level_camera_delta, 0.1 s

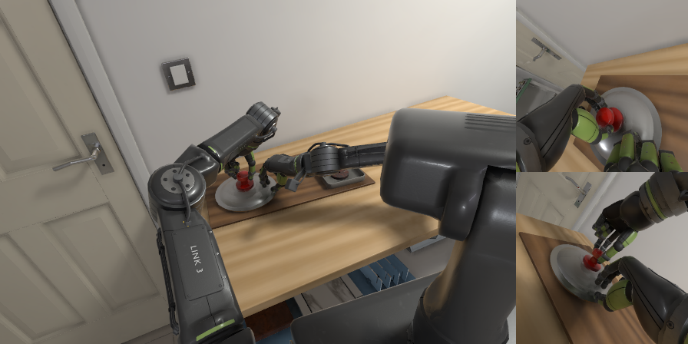R -33 493 671, -32 90 29, -69 -43 58, 12, tips 15 34 124, 24 60 125, 6 60 125, -10 41 66, -22 39 59. L -111 456 689, 0 100 -1, 87 -1 -50, 32, tips 17 -22 124, 24 -70 125, 6 -69 124, -10 -40 63, -21 -40 57. Base. Camera 531, -8 55 83, 99 14 0

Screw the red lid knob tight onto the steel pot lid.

R501511500499500499516t501485503i500500500m500500500r500500500l500500500 L500500501501519500485t498484496i499509498m500506498r500500498l501500499
